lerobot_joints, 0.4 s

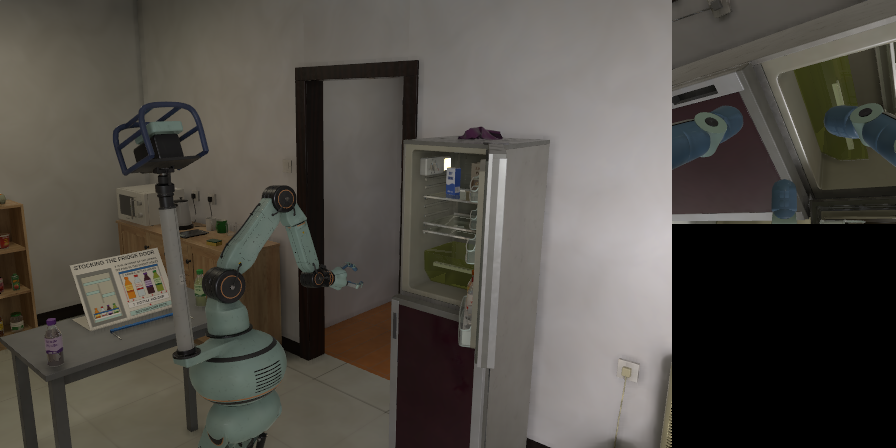R joints 101 39 129 -10 -64 59, -110 -614 1029, -5 -97 -23, -76 -11 64, 59, tips 0 -38 146, 32 18 146, -33 19 146. Torso joints 290. Base. Camera -1555 1153 1761, 64 -74 -21, -75 -66 0
{"j1.pos": 100.7, "j2.pos": 38.5, "j3.pos": 128.6, "j4.pos": -10.2, "j5.pos": -64.0, "j6.pos": 58.6, "grip.pos": 42, "thumb_x.pos": 0.0, "thumb_y.pos": -37.7, "thumb_z.pos": 146.4, "index_x.pos": 32.4, "index_y.pos": 18.5, "index_z.pos": 146.5, "middle_x.pos": -32.7, "middle_y.pos": 19.1, "middle_z.pos": 146.2, "t1.pos": 289.7, "forward.pos": 0.0, "left.pos": 0.0, "turn_left.pos": 0.0}

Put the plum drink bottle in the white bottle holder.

{"j1.pos": 94.7, "j2.pos": 37.3, "j3.pos": 135.0, "j4.pos": -21.8, "j5.pos": -69.4, "j6.pos": 61.1, "grip.pos": 42, "thumb_x.pos": 0.0, "thumb_y.pos": -37.7, "thumb_z.pos": 146.4, "index_x.pos": 32.5, "index_y.pos": 18.5, "index_z.pos": 146.4, "middle_x.pos": -32.7, "middle_y.pos": 19.2, "middle_z.pos": 146.2, "t1.pos": 289.7, "forward.pos": 0.0, "left.pos": 0.0, "turn_left.pos": 0.0}
